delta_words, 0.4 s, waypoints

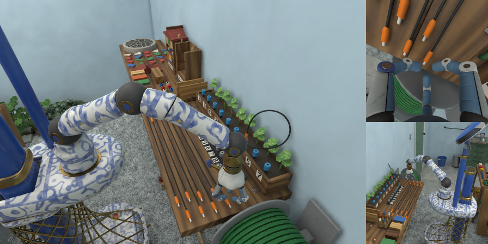R 145 704 467, 3 100 -5, 95 -1 32, 24, tips 0 -20 133, 17 10 133, -17 10 133. Base. Camera 750, -2 61 79, 100 3 0

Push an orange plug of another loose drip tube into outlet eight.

R left 1 down 43 away 13 tipaway 1 ccw 2 tipright 1 open 1t500500500i500500500m500500500 B500500500
